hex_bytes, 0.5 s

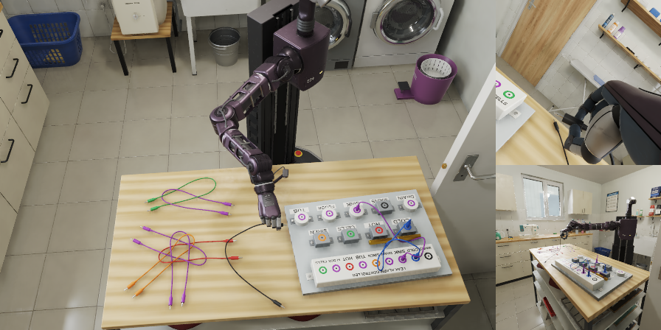R 57 1235 705, 13 94 -30, 16 -32 -93, 2, tips 15 28 91, 16 47 92, 5 38 53, -9 36 47, -18 35 43. Base. Camera 1427, -2 79 61, 100 3 0

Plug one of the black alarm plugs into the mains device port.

7FB7F47FE800800800FFF8008008008008008008008008008008008008008008004F38427FA
